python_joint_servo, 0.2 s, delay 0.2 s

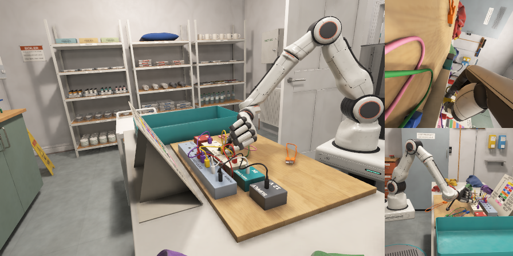R joints 46 23 119 -64 -82 -8, 626 -235 72, 90 -15 -40, 21 97 11, 0, tips 16 56 175, 22 83 178, 10 64 89, -15 61 80, -31 59 73. Torso joints 390. Base. Camera 1134 312 388, -53 -80 -29, -82 57 -6
arm.servo_j([0.811, 0.410, 2.082, -1.116, -1.437, -0.132])
arm.gripper.move(0.000)
arm.move_thumb(0.016, 0.056, 0.175)
arm.move_index(0.022, 0.083, 0.178)
arm.move_middle(0.010, 0.064, 0.089)
arm.move_ring(-0.015, 0.061, 0.080)
arm.move_little(-0.031, 0.059, 0.073)
torso.move(0.390)
base.move(0.000, 0.000, 0.000)

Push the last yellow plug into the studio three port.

arm.servo_j([0.811, 0.408, 2.082, -1.117, -1.436, -0.134])
arm.move_thumb(0.016, 0.053, 0.175)
arm.move_index(0.022, 0.086, 0.178)
arm.move_middle(0.010, 0.064, 0.088)
arm.move_ring(-0.015, 0.061, 0.079)
arm.move_little(-0.030, 0.059, 0.073)
